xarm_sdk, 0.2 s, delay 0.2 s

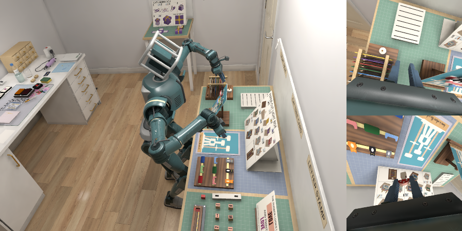R 407 -262 228, 32 32 -89, -52 85 11, 28. L 395 297 214, 39 1 -92, 0 -100 0, 24. Base. Camera 454 -1310 1283, -22 73 -65, 98 17 -13
right.set_servo_cartesian([407.1, -261.7, 227.6, 172.9, 26.0, -151.5])
right.set_gripper_position(220)
left.set_servo_cartesian([394.9, 297.5, 214.3, -179.7, -23.0, 0.2])
left.set_gripper_position(185)
base.move(0.0, 0.0, 0.0)

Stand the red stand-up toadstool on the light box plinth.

right.set_servo_cartesian([407.2, -261.8, 227.4, 172.9, 25.9, -151.4])
right.set_gripper_position(2)
left.set_servo_cartesian([394.8, 297.5, 214.5, -179.7, -23.0, 0.2])
base.move(-14.3, 7.6, 2.2)
